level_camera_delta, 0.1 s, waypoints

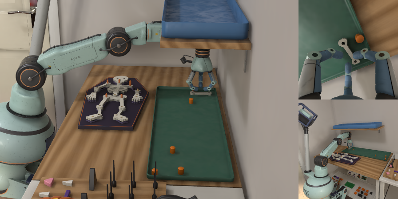R 225 717 1839, 0 100 0, 90 -1 44, 27, tips 0 -22 133, 18 10 133, -19 11 133. Base. Camera 745, 0 38 92, 100 -1 0

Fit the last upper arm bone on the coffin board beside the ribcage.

R502518500500501500499t500500499i500500500m501500499 B500500500
